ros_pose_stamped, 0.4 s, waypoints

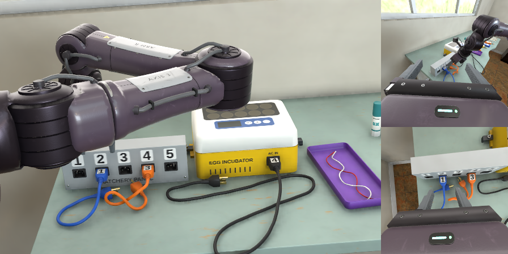R 461 -302 144, 43 -8 -90, -20 -98 -1, 54. L 403 -59 344, 45 -85 -27, -88 -47 1, 110. Camera -641 -266 686, 88 -20 -42, -25 -97 -6
right_pose: {position: {x: 0.4610, y: -0.3022, z: 0.1439}, orientation: {x: 0.969, y: -0.100, z: 0.226, w: 0.016}}
right_gripper: {position: 0.0544}
left_pose: {position: {x: 0.4032, y: -0.0588, z: 0.3440}, orientation: {x: 0.686, y: -0.407, z: 0.517, w: 0.313}}
left_gripper: {position: 0.1100}

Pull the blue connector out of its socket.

right_pose: {position: {x: 0.4670, y: -0.2939, z: 0.1201}, orientation: {x: 0.975, y: -0.099, z: 0.200, w: 0.021}}
left_pose: {position: {x: 0.4031, y: -0.0592, z: 0.3437}, orientation: {x: 0.685, y: -0.407, z: 0.517, w: 0.313}}
